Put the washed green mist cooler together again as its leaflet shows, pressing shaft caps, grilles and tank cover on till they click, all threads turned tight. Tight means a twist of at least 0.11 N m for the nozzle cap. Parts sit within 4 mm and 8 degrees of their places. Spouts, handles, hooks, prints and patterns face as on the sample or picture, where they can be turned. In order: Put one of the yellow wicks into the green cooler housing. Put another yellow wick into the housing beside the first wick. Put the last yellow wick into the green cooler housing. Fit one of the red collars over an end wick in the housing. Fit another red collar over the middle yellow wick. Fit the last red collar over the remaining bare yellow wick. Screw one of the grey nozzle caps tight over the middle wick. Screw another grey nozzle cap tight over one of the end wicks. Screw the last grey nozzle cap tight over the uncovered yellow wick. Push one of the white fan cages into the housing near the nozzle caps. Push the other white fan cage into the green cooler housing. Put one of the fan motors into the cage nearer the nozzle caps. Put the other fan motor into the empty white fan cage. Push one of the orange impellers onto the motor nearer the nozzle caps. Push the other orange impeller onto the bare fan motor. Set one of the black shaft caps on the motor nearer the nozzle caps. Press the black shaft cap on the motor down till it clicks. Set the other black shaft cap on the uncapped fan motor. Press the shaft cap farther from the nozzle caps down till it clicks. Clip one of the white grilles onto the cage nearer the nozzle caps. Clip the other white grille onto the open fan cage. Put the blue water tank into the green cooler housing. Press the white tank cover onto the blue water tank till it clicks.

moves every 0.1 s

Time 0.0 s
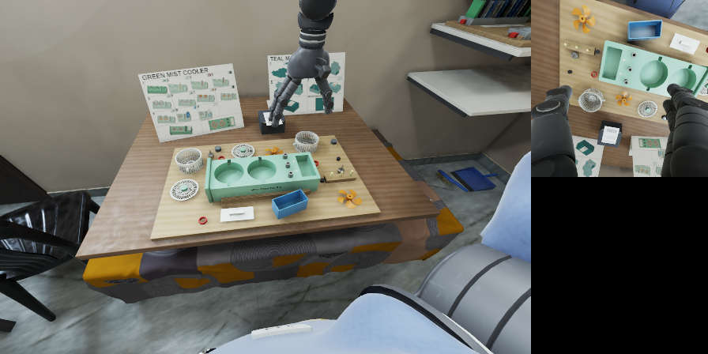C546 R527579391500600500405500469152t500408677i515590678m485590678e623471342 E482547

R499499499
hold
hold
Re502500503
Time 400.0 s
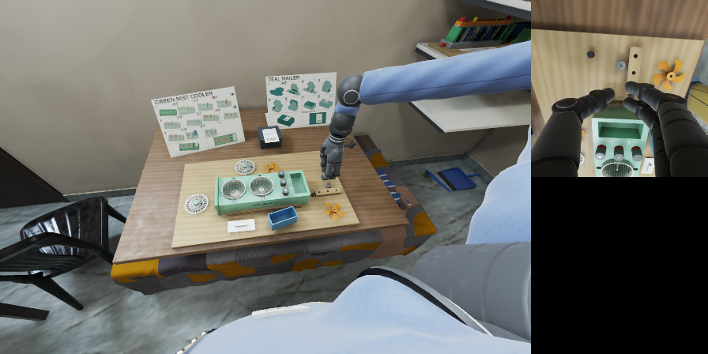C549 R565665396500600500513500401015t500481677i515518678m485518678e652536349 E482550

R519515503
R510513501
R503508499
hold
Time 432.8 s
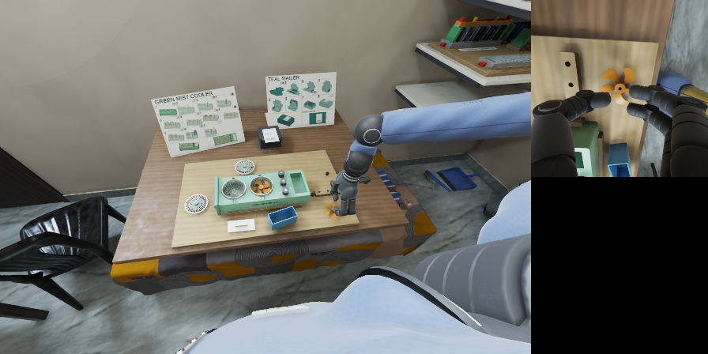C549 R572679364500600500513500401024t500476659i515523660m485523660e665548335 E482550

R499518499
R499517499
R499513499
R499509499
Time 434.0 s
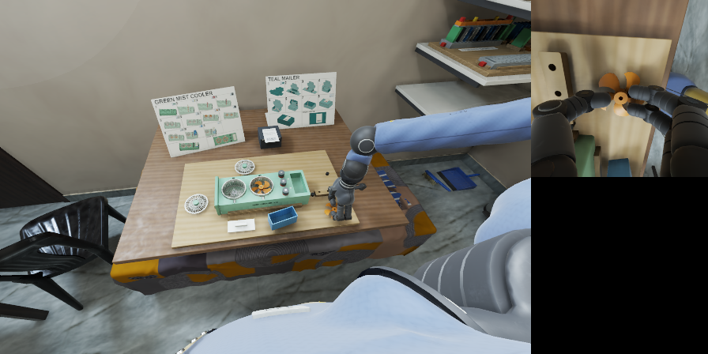C549 R572689364500600500513500401024t500476659i515523660m485523660e664553337 E482550

Rt500506500
Ri500495500m500496500
Rt500503500i500495500m500496500
Rt500503500i500496500m500496500
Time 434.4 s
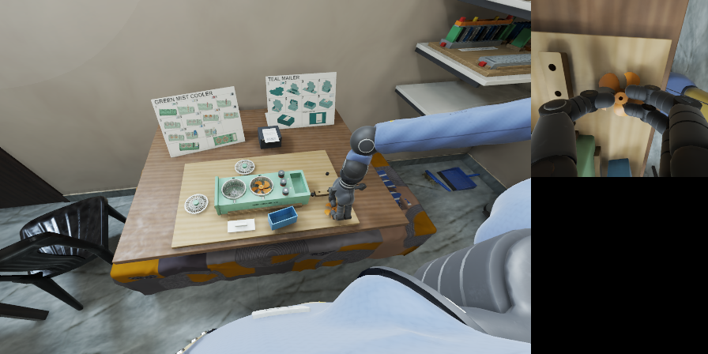C549 R572689365500600500513500401014t500482659i515518660m485518660e664553337 E482550

Ri500495500m500496500
Rt500503500i500495501m500496501
Rt500499500i500501500m500496500
Rt500500499i500499499m500500499
Rt500502498i500498498m500499498
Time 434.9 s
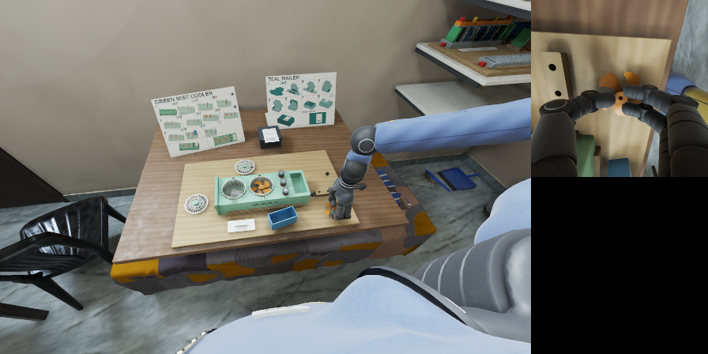C549 R572689365500600500513500401010t500482659i515515660m485514660e664553337 E482550

Ri500498499
R499494499
R499488499
R497478499t500503499i500497499m500498499
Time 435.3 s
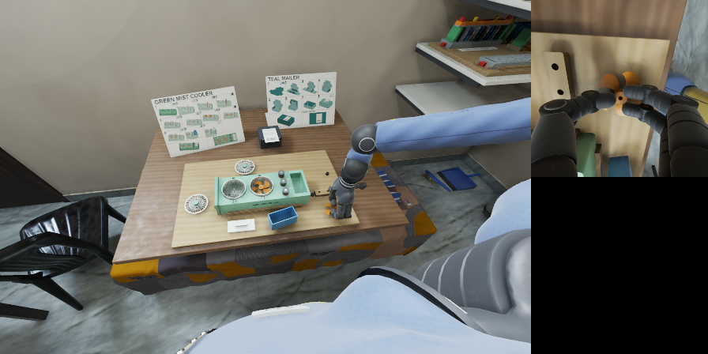C549 R572687364500600500513500401009t500483658i515514660m485515659e665552336 E482550

R493470500e501490499
R482464501e493486509
R472462503m500497499e485486518
R462467505t500504498i500496498e477484528
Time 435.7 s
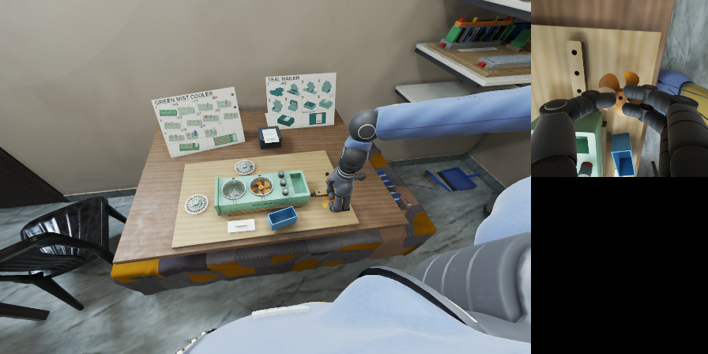C549 R566675365499600501513501401009t500483658i515514660m485515659e661547340 E482550

R456473506m500496499
R452480506t500503498i500497498m500497498
R450486506501500500500t500503499m500498499
R450490506e456490537
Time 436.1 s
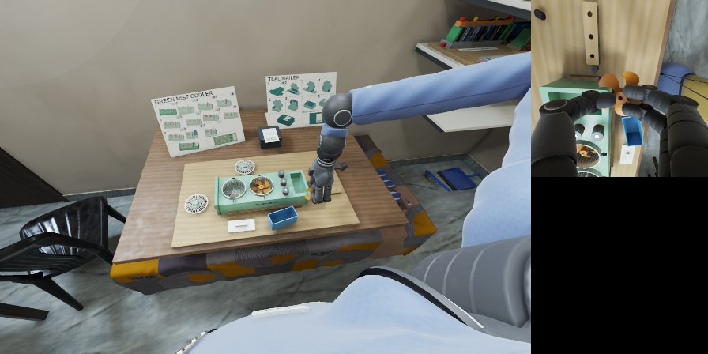C550 R545664368500600501513501401009t500483658i515514660m485515660e645541357 E482550

R450492506
R449495506i500498499
R449497506
R449498506e453498527
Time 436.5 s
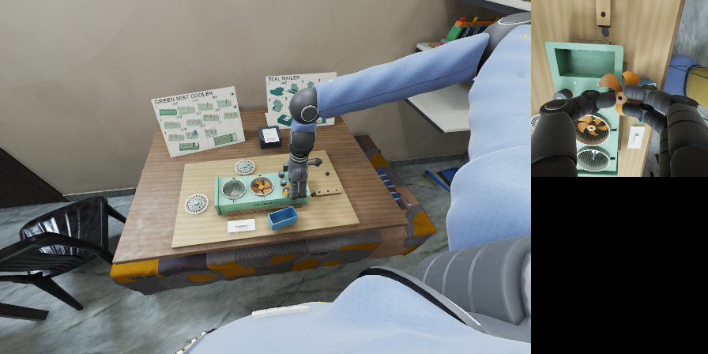C550 R524662371500600501513501401009t500483659i515514660m485515660e624538372 E482550

R448498506501500501500e451496525
R449498507
R450499506
R450500506501500500500
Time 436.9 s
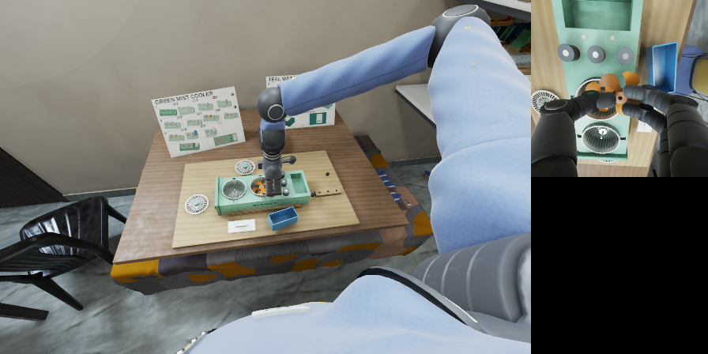C550 R502662375500600502512502401008t500483659i515514660m485515660e601537383 E482550

R449500506e452501516
R449500506501500501500e452500512
R450501506m500497499
R456502505m500498499
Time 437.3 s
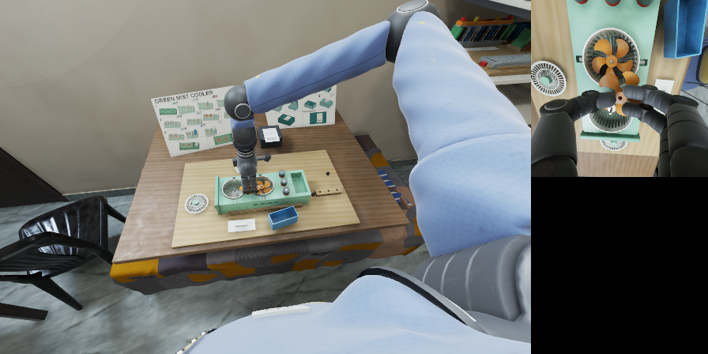C550 R480662378500600503512502401008t500483659i515514660m485515660e579536389 E482550

R462501504m500497499
R470504503
R478505502
R488505501501500500500
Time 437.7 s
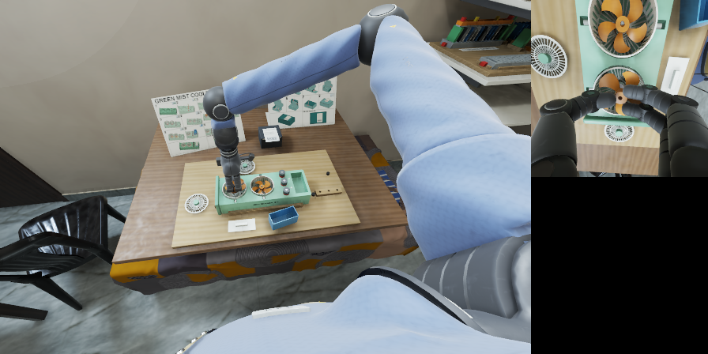C550 R467664380500600502512502401008t500483659i515514660m485515660e567539391 E482550

R495505499
R499503499501500501500
hold
hold
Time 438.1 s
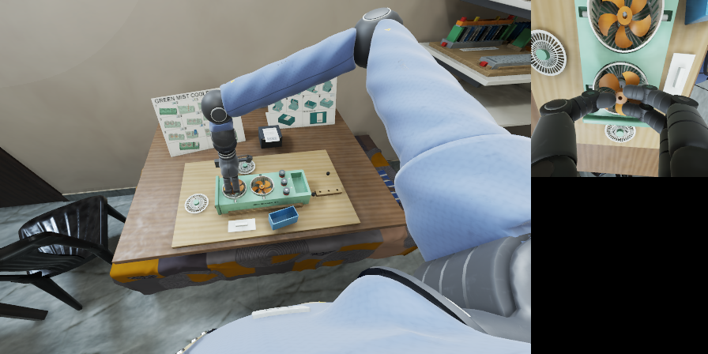C550 R466666380499600503513503401008t500483659i515514660m485515660e565540391 E482550

hold
hold
R499501499
R500504499
R500506499e497503500
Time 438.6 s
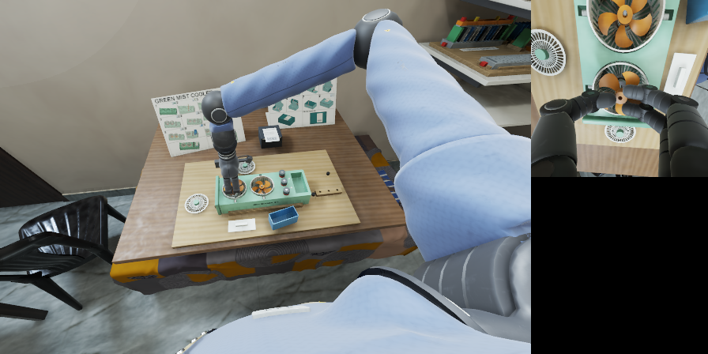C550 R466667380499600503513503401008t500483659i515514660m485515660e565541391 E482550

R500506499
R499505499
R500504498
R500503498
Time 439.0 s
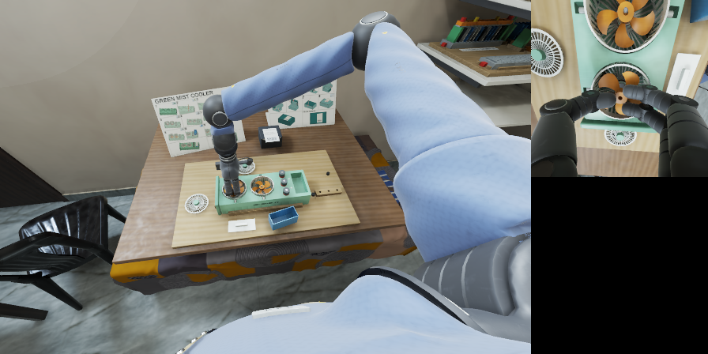C550 R466670380499600504513504401008t500483659i515514660m485515660e565542392 E482550

R500503498t500504498m500497498
Ri500497499
Rm500496498
R499501498
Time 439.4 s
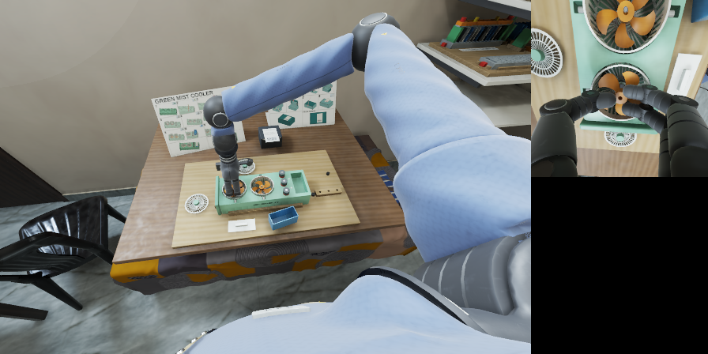C550 R466670380499600504513504401008t500483659i515514660m485515660e565542392 E482550

hold
hold
R500502498
R500504498
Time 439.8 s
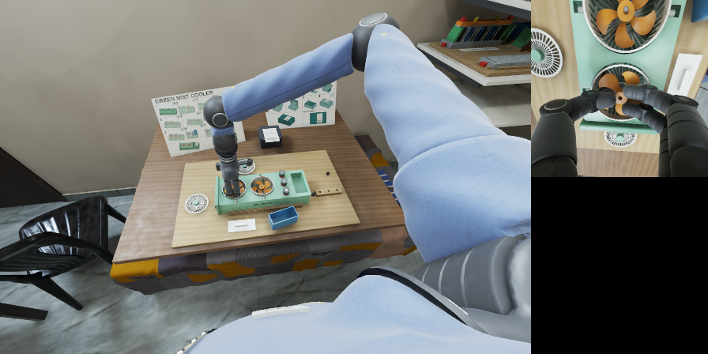C550 R466671380499600504513504401009t500483659i515514660m485514660e565542392 E482550

hold
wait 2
Rt500502499i500499500m500498499
Rt500501500i500499500m500499500
Rt500498500i500502500m500502500
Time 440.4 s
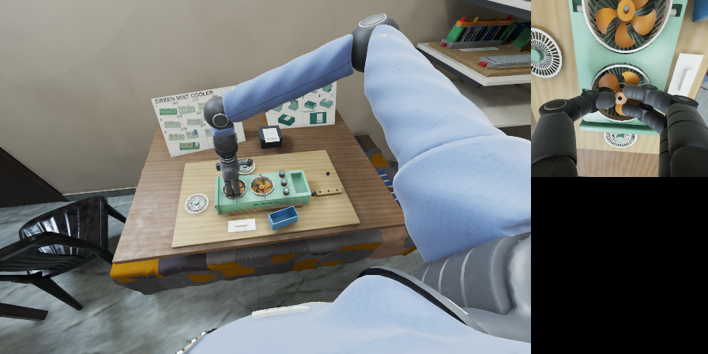C550 R466671380499600504513504401009t500483658i515514660m485514659e565543392 E482550

Rt500497500i500503500m500503500
Rt500495500i500505500m500505500
Rt500495500i500506500m500505500
R499499498t500496500i500507501m500505501
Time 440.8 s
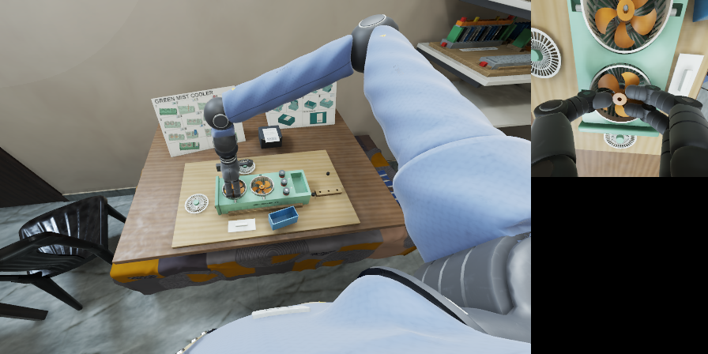C550 R466672380499600503513504401019t500478658i515519659m485519659e565543392 E482550

Rt500498500i500506501m500504501
Ri500505501m500504501
hold
R499497498
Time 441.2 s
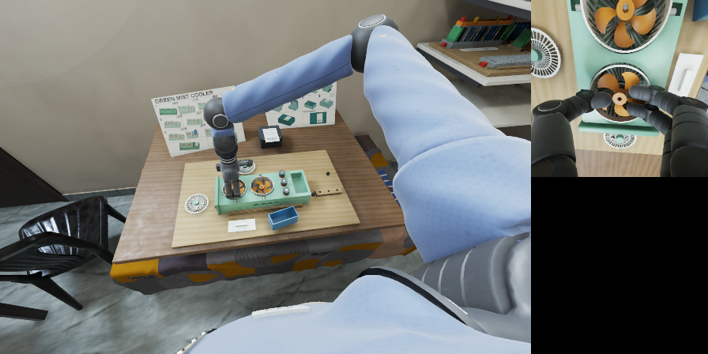C550 R466672380499600503513503401025t500476658i515524660m485523660e565543392 E482550

R499492498t500501500m500499500
R499486499i500499500
R500482500499500499500i500498500
R500482500498500499500i500497500
